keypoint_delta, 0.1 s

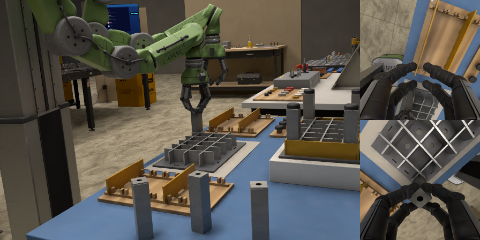R 38 261 1357, -2 100 1, -94 -1 -33, 3, tips 19 -9 145, 18 10 146, -18 8 145, -18 -9 145. L 125 190 1553, 0 100 0, 98 0 -21, 10, tips 19 13 147, 18 -13 146, -18 -12 146, -18 13 147. Base. Camera 385, -2 21 98, 100 7 0

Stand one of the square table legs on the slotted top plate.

R501501496495500499504500502t497529481i502456466m502458467r502543466 L500500500504500499496500501t500499500i500500500m500501500r500500500 B500500500
